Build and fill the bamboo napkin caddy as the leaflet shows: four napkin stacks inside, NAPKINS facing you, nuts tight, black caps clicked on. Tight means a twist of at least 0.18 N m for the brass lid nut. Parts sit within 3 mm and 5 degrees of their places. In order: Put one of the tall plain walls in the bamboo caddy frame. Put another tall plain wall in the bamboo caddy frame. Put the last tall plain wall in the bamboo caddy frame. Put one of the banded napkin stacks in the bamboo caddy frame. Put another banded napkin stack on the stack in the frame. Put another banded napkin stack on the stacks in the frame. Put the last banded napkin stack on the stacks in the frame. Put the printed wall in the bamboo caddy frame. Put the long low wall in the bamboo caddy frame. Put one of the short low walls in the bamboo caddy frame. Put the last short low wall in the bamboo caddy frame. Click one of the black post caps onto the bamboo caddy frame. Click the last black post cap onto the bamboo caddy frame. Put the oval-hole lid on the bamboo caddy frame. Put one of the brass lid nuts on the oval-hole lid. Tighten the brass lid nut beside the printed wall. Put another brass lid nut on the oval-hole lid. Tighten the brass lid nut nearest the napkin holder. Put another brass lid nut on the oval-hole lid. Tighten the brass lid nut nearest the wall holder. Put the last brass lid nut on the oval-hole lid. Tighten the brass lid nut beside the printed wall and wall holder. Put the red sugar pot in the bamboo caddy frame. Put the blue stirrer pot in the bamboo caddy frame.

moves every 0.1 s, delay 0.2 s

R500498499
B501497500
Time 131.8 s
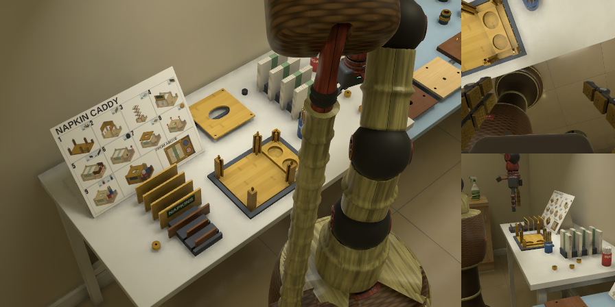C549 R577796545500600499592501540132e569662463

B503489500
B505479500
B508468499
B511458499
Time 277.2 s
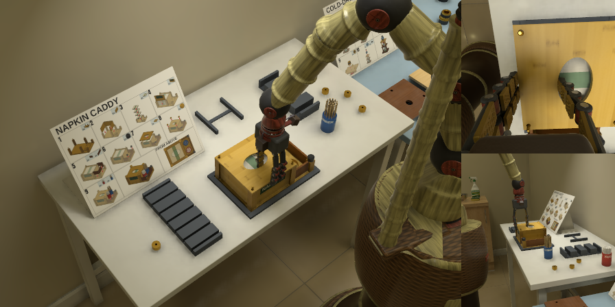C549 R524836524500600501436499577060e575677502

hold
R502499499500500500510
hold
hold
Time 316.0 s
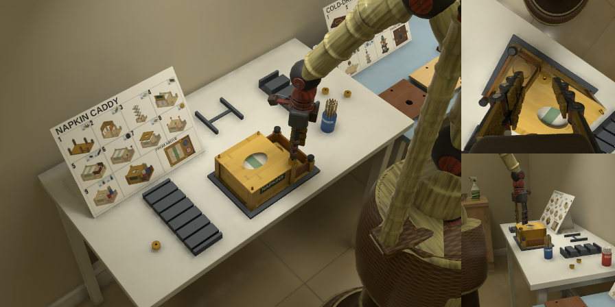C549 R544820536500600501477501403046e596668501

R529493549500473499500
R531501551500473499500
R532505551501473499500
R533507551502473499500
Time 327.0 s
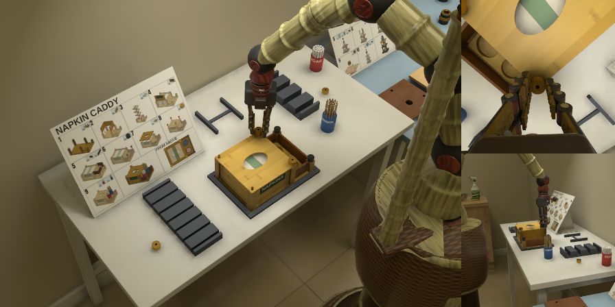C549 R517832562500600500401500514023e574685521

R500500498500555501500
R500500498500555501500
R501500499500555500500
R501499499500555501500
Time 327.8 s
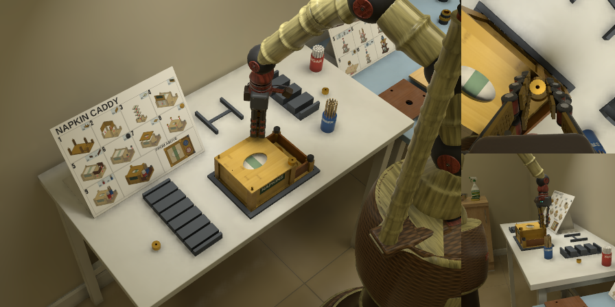C549 R517832562501600500521500598023e574685520

R501499500500555501500
R501499500500555501500
R501499500500555501500
R501499500500554501500
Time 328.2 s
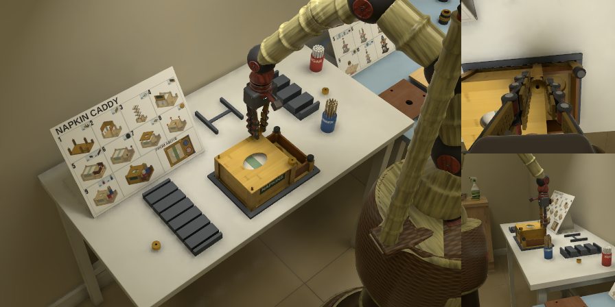C549 R517832562501600500586499552023e574685520

R501499500500554501500
R501499500500555501500
R501499500500555501500
R501499500500555501500
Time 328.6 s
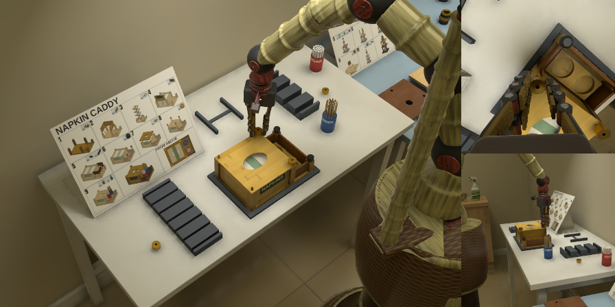C549 R517832562501600499596499473023e574685521

R501499500501555501500
R502499500501554501500
R502499500500554501500
R502499500500555500500
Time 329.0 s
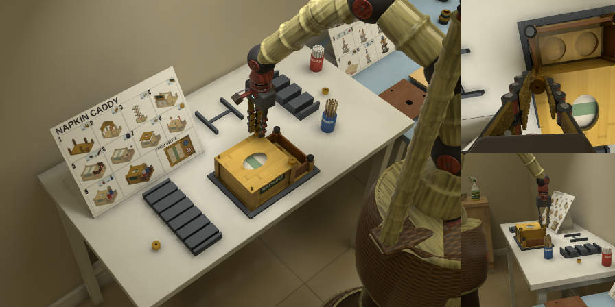C549 R517832562501600499546499411023e574685521

R502499500500551500500
R502499500500532500500
hold
hold
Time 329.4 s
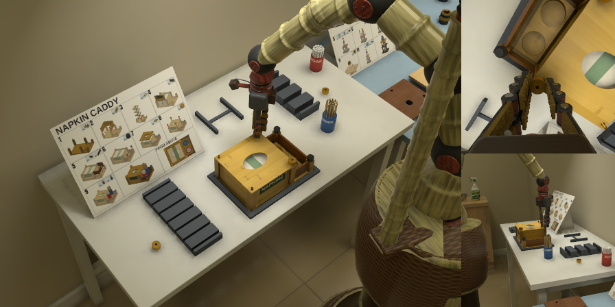C549 R517832562500600499468499405023e574685521

R502499500500500500500
hold
hold
R502499500500495500510
R502499500500489500509
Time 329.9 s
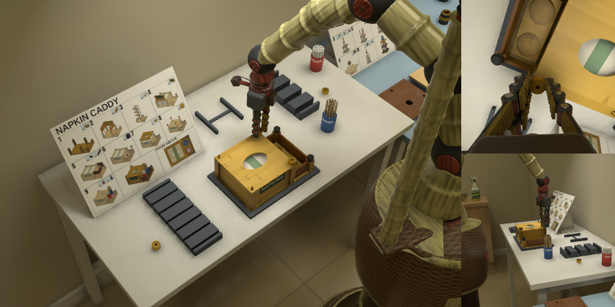C549 R517832562500600499458499409023e574685521

R502499500500473500500
R502499500501456500500
R502499500501448500500
R501498499500448500500
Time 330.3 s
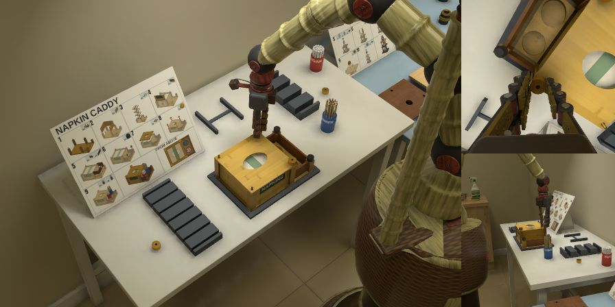C549 R517832562500600499486499401027e574685521

R501497499500448500500
R501498499500448500500
R502498499500448500500
R502498500500449500500
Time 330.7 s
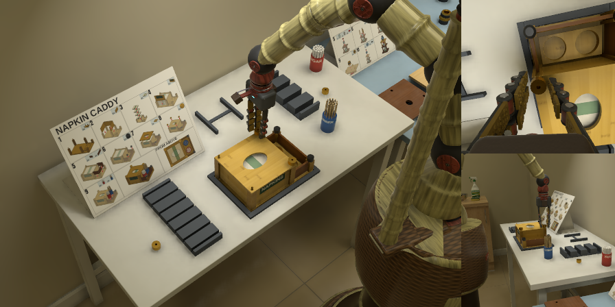C549 R517832562500600500560500420032e574685520

R501498500500449500500
R501498500500448500500
R501498499501448500500
R501498499501448500500
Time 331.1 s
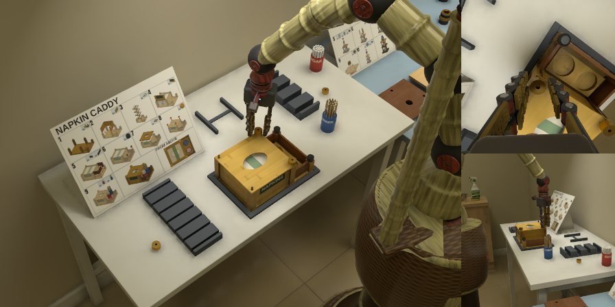C549 R517832562500600499599500485032e574685521

R501498499500448500500
R501498500500448500500
R501498500500448500500
R501498499500449500500
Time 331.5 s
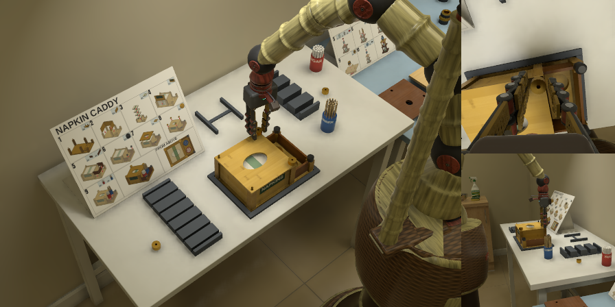C549 R517832562500600499581500559032e574685520

R501498499501449500500
R502498499501448500500
R502498499500448500500
R501498499500448500500
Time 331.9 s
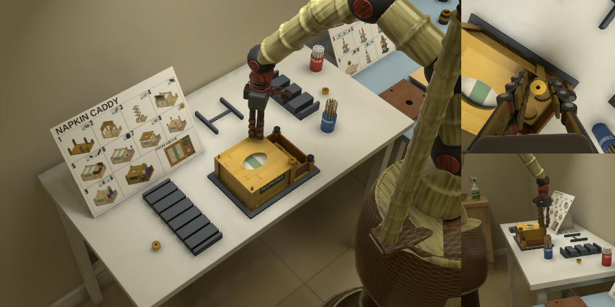C549 R516832562500600500517500599032e574685520

R501498499500448500500
R501498499500448500500
R502498499501449500500
R502498500501449500500
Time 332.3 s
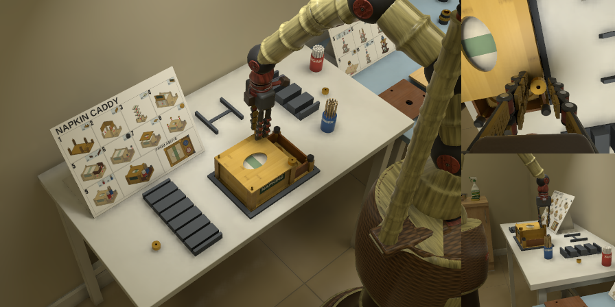C549 R517832562500600499442501582032e574685520

R502498499500448500500
R501498500500451500500
R501499500500470500500
R501498499500490500500
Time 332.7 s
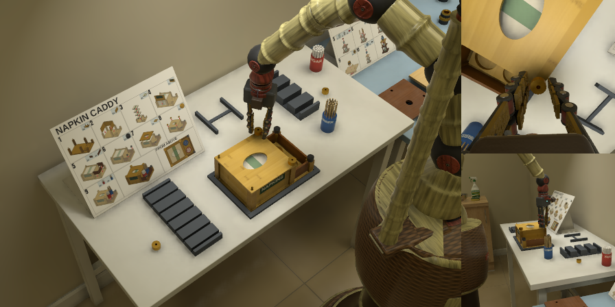C549 R517832562500600500402501519032e574685520

hold
hold
R502499500500500500481
hold
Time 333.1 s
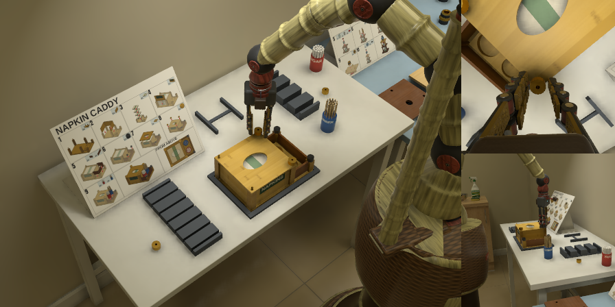C549 R517832562501600500400501501032e574685520

hold
R501498499
hold
hold
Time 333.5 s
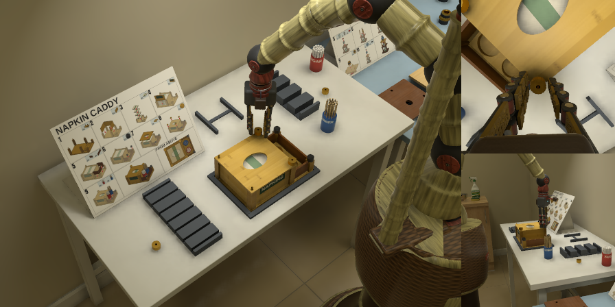C549 R517832562501600500400501501030e574685520

hold
hold
R502498499500503501500
R501498499500522501500
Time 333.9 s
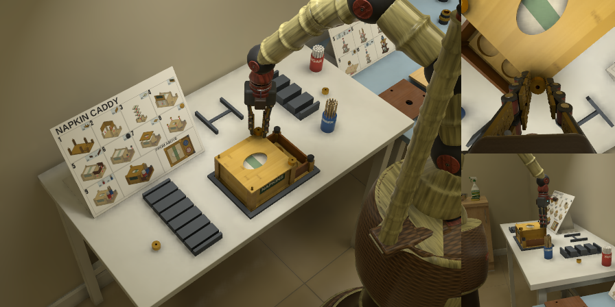C549 R517832562501600500400501501023e574685520

R501498499500542500500
R501498499500551500500
R501498499500552500500
R501498499500552500500
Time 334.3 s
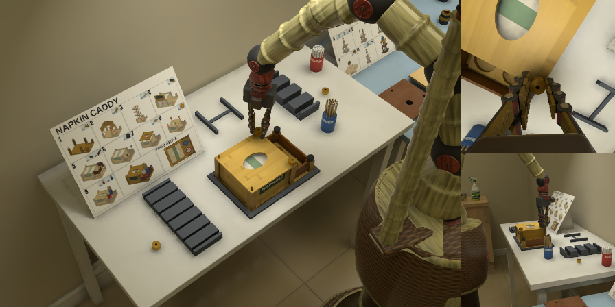C549 R517832562500600500409501541023e574685520

R501498499500553501500
R501498499500553501500
R501498499500552500500
R501498499500552500500
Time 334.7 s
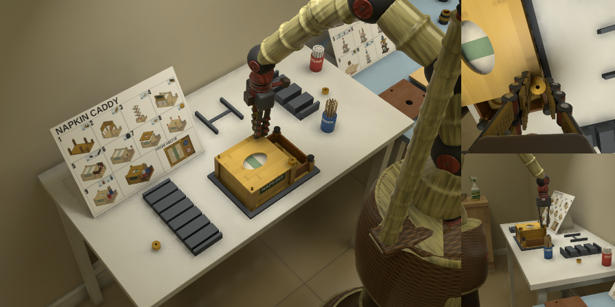C549 R517832562500600500465500594023e574685520

R501498499500553501500
R501498499500553501500
R501498500500553501500
R501498500500552500500
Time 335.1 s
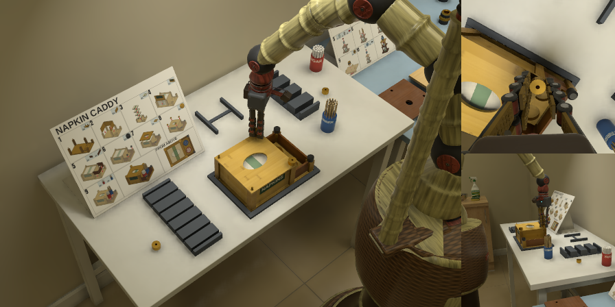C549 R517832562500600500542500591023e574685520

R501498500500552501500
R501498500500553501500
R501498500500553501500
R501498500500553501500
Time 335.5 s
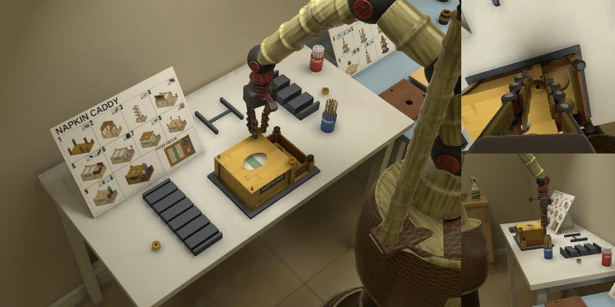C549 R517832562501600500594499534023e574685520

R501498500500552501500
R501498500500552501500
R501498500500553501500
R501498500500553501500
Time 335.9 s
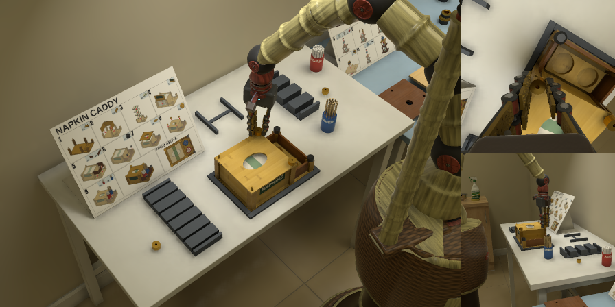C549 R517832562501600500591499458023e574685520

R501498500500553501500
R501498500501552500500
R501498500501552500500
R501498500500553501500
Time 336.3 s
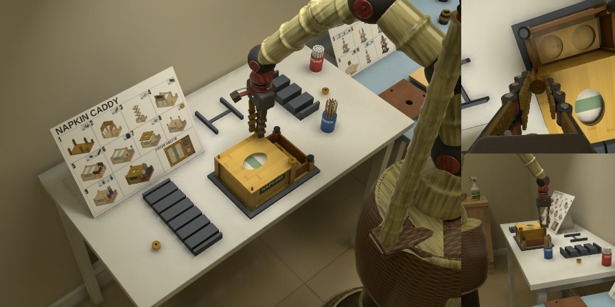C549 R517832562500600499533499406023e574685521

R501498500500549501500
R502498500500531500500
hold
hold
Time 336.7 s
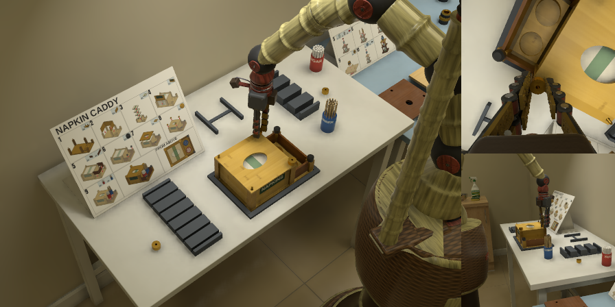C549 R517832562500600499463499407023e574685521

hold
R502498499501496500510
R502498499501489500509
R502498500500472500500
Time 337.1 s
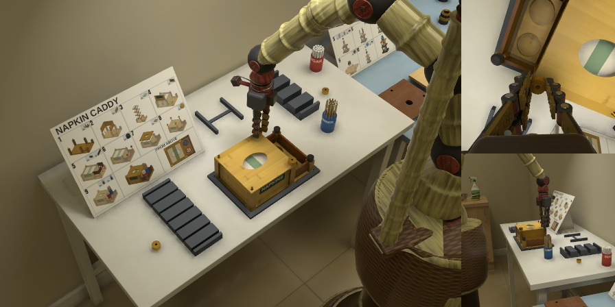C549 R517832562500600499459500409023e574685521

R502498500500457500500
R501498500500450500500
R501498499500448500500
R501498499501448500500
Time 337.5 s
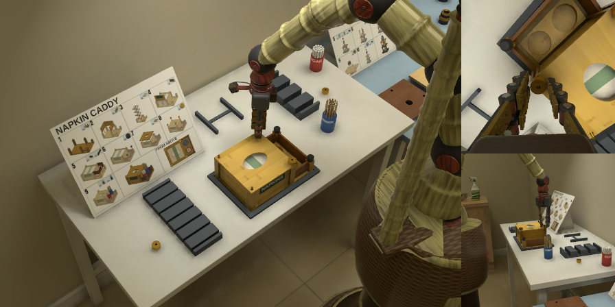C549 R517832562500600500505500400032e574685520

R502498499501448500500
R502498499500448500500
R501498500500448500500
R501498500500448500500
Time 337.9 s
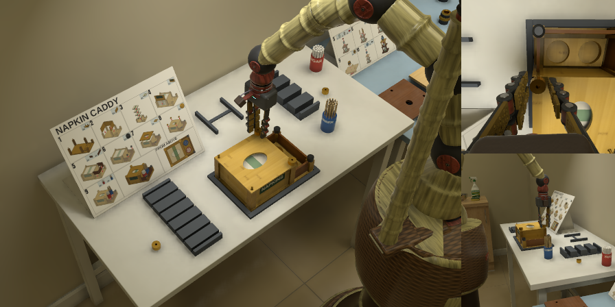C549 R517832562500600500574500433032e574685520

R501498500500448500500
R501498500500448500500
R501498499501449500500
R501498499501449500500
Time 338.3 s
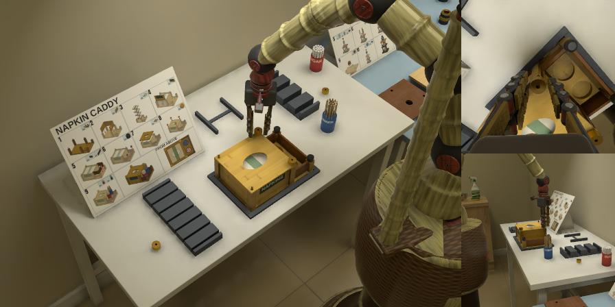C549 R517832562500600499600500504032e574685520

R501498499500448500500
R501498500500448500500
R501499500500448500500
R501498499501448500500
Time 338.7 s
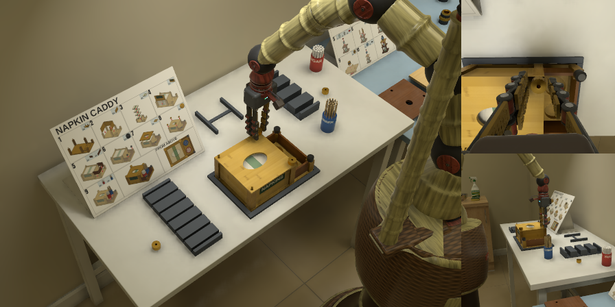C549 R517832562500600499568500573032e574685520

R502498499501448500500
R502498499500449500500
R502498499500449500500
R501498499500448500500
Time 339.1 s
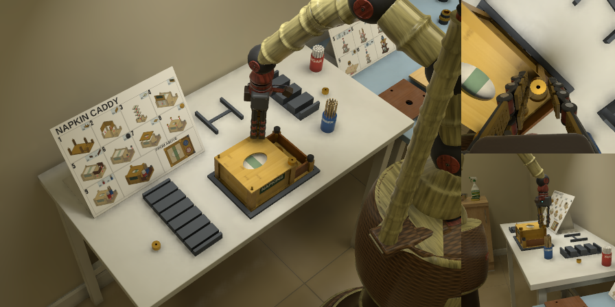C549 R517832562500600500497500600032e574685520

R501498499501448500500
R501498499501448500500
R501498499500448500500
R502498499500448500500
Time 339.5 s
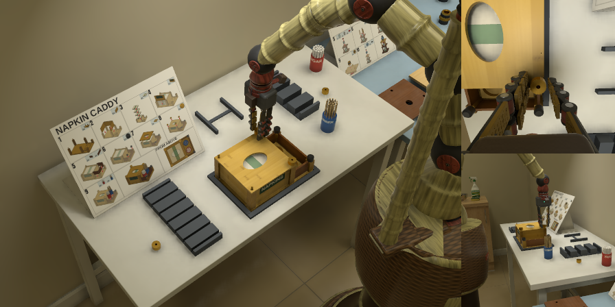C549 R517832562500600500428500569032e574685520

R502498500500452500500
R502498500500470500500
hold
hold
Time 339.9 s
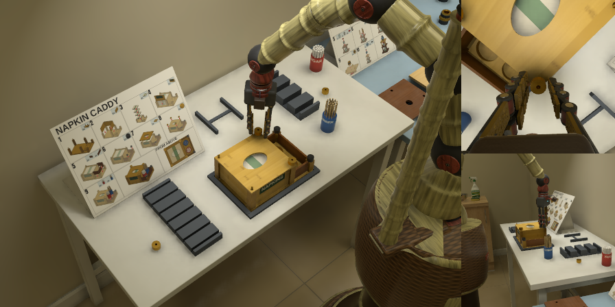C549 R517832562500600499400500505032e574685520

hold
R501498499500500500481
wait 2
Re495499503
hold
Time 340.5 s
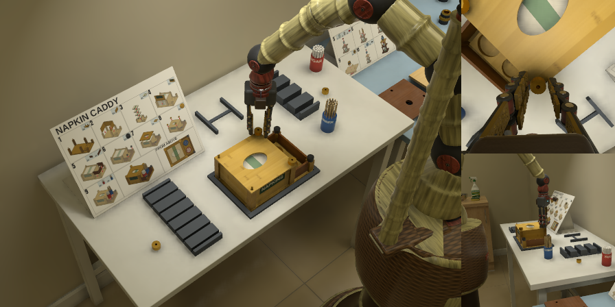C549 R517832562501600499400501501032e574685520

hold
hold
hold
R501499500500512500500
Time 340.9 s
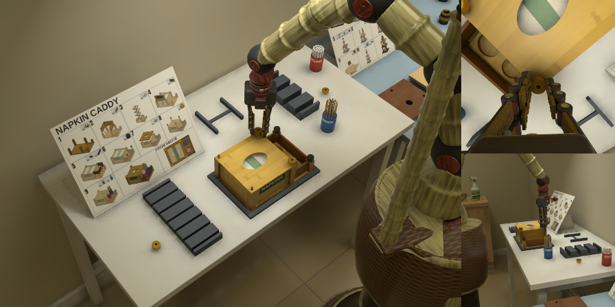C549 R517832562501600499400501501023e574685520

R501499500500532500500
R501499500500547500500
R501499500500552500500
R501499500500553500500
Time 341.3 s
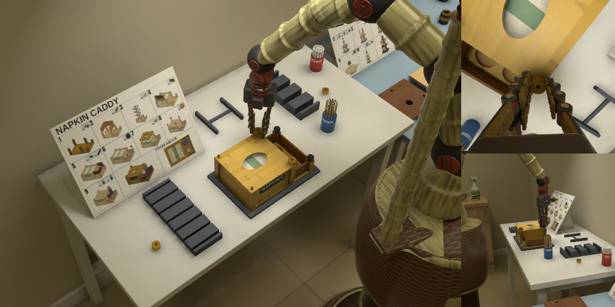C549 R517832562501600499405501532023e574685521

R501499500500553500500
R502499500500553500500
R502499499500552500500
R502499499500552500500
